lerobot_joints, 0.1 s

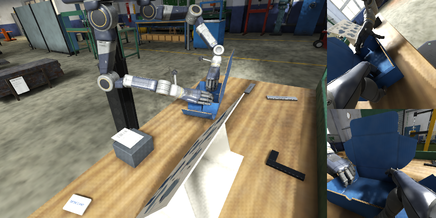R joints -17 -7 9 88 52 -32 -11, 468 -40 57, 18 67 -72, 98 -6 19, 96, tips 15 -34 108, 21 126 111, 4 126 111, -12 127 108, -30 124 84. L joints 30 78 -134 57 -23 45 75, 496 150 33, 0 1 -100, 6 100 1, 15, tips 15 -34 122, 21 -63 124, 4 -65 124, -12 -64 122, -28 -65 110. Torso joints 677. Base. Camera 639 -867 521, -37 77 -53, 92 39 -8
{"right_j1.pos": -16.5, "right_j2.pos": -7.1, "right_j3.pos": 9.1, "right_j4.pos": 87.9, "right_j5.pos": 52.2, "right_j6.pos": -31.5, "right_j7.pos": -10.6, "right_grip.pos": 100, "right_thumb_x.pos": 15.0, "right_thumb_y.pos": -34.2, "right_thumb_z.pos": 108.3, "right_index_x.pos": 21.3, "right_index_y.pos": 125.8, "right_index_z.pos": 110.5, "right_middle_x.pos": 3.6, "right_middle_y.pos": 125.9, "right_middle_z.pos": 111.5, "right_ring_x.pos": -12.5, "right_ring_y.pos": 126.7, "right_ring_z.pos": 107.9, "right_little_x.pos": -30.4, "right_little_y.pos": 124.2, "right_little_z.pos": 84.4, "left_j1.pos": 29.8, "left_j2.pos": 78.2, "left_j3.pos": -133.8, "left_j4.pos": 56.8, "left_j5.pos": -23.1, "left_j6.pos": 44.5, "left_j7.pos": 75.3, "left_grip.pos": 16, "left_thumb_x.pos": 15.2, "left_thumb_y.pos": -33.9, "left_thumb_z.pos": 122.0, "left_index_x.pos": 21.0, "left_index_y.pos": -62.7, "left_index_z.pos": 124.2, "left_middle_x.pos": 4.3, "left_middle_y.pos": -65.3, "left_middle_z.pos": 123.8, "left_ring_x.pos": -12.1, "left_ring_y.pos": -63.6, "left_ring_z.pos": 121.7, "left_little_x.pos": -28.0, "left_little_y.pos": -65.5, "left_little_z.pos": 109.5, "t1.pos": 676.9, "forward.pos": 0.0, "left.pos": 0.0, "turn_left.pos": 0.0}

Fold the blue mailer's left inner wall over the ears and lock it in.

{"right_j1.pos": -16.7, "right_j2.pos": -6.8, "right_j3.pos": 9.6, "right_j4.pos": 85.7, "right_j5.pos": 57.0, "right_j6.pos": -31.1, "right_j7.pos": -15.4, "right_grip.pos": 100, "right_thumb_x.pos": 10.2, "right_thumb_y.pos": -31.2, "right_thumb_z.pos": 109.8, "right_index_x.pos": 21.3, "right_index_y.pos": 125.3, "right_index_z.pos": 111.0, "right_middle_x.pos": 3.7, "right_middle_y.pos": 126.0, "right_middle_z.pos": 111.9, "right_ring_x.pos": -14.9, "right_ring_y.pos": 126.4, "right_ring_z.pos": 108.5, "right_little_x.pos": -30.4, "right_little_y.pos": 125.1, "right_little_z.pos": 81.4, "left_j1.pos": 29.5, "left_j2.pos": 78.2, "left_j3.pos": -133.7, "left_j4.pos": 56.5, "left_j5.pos": -23.0, "left_j6.pos": 44.8, "left_j7.pos": 75.4, "left_grip.pos": 0, "left_thumb_x.pos": 16.2, "left_thumb_y.pos": -41.9, "left_thumb_z.pos": 120.0, "left_index_x.pos": 20.7, "left_index_y.pos": -55.5, "left_index_z.pos": 122.2, "left_middle_x.pos": 4.3, "left_middle_y.pos": -62.3, "left_middle_z.pos": 123.8, "left_ring_x.pos": -12.1, "left_ring_y.pos": -60.6, "left_ring_z.pos": 121.7, "left_little_x.pos": -28.0, "left_little_y.pos": -63.5, "left_little_z.pos": 109.5, "t1.pos": 676.4, "forward.pos": 0.0, "left.pos": -0.1, "turn_left.pos": 0.0}
